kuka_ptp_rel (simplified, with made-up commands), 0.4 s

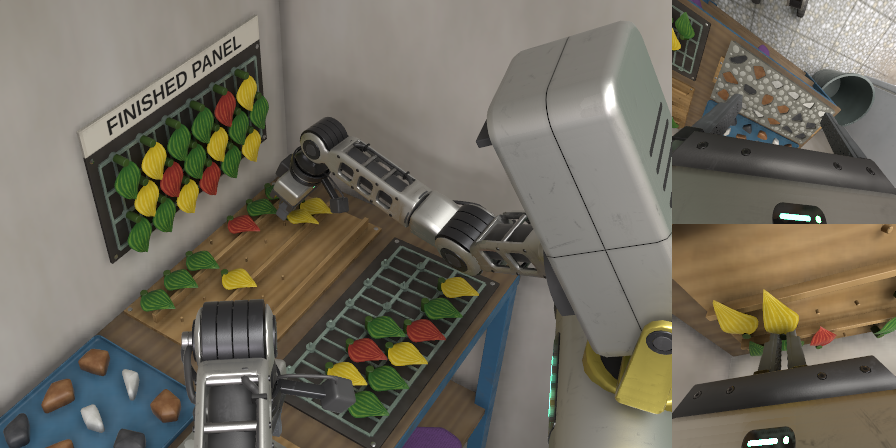R joints 38 33 10 58 21 -79 -4, 554 -548 45, 39 -15 -91, 36 93 0, 9. L joints 109 37 -85 108 109 -101 73, 385 123 300, 0 0 -100, 0 100 0, 110. Torso joints 472. Base. Camera 197 544 1042, 18 -72 -67, -97 -23 -1

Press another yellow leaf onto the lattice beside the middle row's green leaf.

R: PTP_REL {A1 -16.34, A2 -1.23, A3 6.28, A4 27.64, A5 2.34, A6 -12.30, A7 7.11}
R: GRIP(7.1)
L: PTP_REL {A1 -0.02, A2 0.02, A3 -0.01, A4 -0.03, A5 -0.01, A6 0.00, A7 -0.05}
